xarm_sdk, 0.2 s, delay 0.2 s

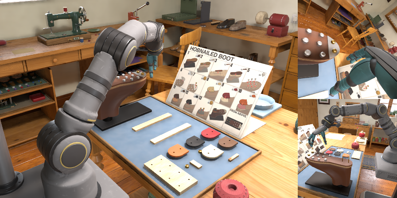R 563 265 216, 1 0 -100, 70 72 1, 75, tips 13 -3 105, 17 84 106, 3 85 105. Base. Camera -140 -553 609, 58 69 -43, 76 -64 -1
arm.set_servo_cartesian([563.3, 265.1, 215.6, 179.4, 0.3, 136.0])
arm.set_gripper_position(787)
arm.move_thumb(13.0, -2.8, 105.5)
arm.move_index(17.4, 83.8, 105.8)
arm.move_middle(3.3, 85.0, 105.3)
base.move(0.0, 0.0, 0.0)

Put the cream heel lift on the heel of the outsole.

arm.set_servo_cartesian([553.2, 146.1, 184.2, 180.2, 0.2, 119.9])
arm.set_gripper_position(738)
arm.move_thumb(13.0, 1.1, 106.2)
arm.move_index(17.3, 80.1, 106.9)
arm.move_middle(3.3, 82.4, 105.7)
base.move(0.1, 0.0, 0.0)
